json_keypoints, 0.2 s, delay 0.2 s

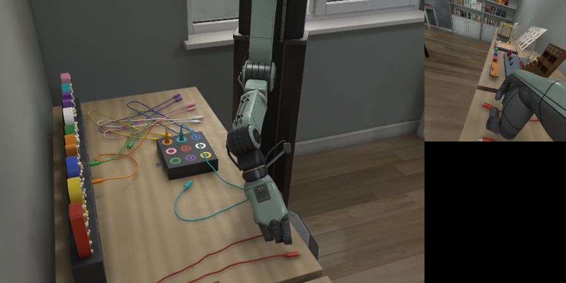R 569 159 61, -12 33 -94, 95 32 -1, 10, tips 22 36 129, 23 77 131, 8 52 90, -13 48 79. Base. Camera 1377 190 840, -81 -22 -53, -26 97 -1
{"arm": {"points": [583.9, 119.6, 173.3, 555.2, 154.4, 61.1, 583.5, 164.1, 60.9], "thumb": [22.0, 35.8, 128.6], "index": [23.3, 77.4, 130.5], "middle": [8.1, 52.2, 89.7], "ring": [-13.4, 48.3, 79.3]}, "base": [0.0, 0.0, 0.000]}

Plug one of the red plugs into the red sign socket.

{"arm": {"points": [584.5, 121.4, 143.8, 555.7, 154.5, 31.1, 583.8, 165.2, 31.1], "thumb": [22.1, 35.9, 128.5], "index": [22.7, 77.1, 130.4], "middle": [8.1, 52.4, 89.1], "ring": [-13.4, 48.3, 79.4]}}
